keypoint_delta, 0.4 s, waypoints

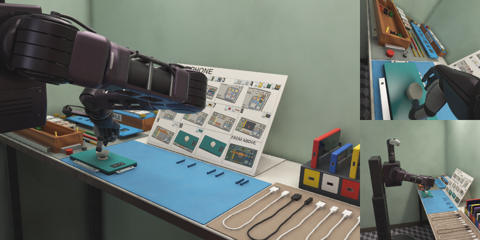R -212 347 1025, 0 100 0, 8 0 100, 29, tips 13 11 90, 13 68 92, 6 37 62, -8 34 56, -18 33 50. Base. Camera 387, 1 24 97, 100 -3 0

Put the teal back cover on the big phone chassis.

R498443479500501497500501506t500500500i499500500m500500500r500500500l500500500 B500500500
